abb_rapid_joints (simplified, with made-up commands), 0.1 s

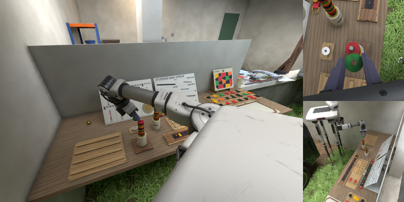R joints 92 111 -84 102 -94 101 109, 602 -400 1014, -9 -46 -88, -98 18 1, 31. Torso joints 576. Base. Head -51 30. Camera 227 -70 1392, 55 -67 -50, -77 -63 0
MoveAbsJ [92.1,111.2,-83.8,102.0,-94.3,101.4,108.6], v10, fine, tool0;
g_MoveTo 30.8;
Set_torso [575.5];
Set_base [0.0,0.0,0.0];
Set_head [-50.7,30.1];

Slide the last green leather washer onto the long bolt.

MoveAbsJ [92.2,111.1,-84.0,101.5,-94.5,101.2,108.0], v20, fine, tool0;
g_MoveTo 25.8;
Set_base [0.0,-0.2,0.0];
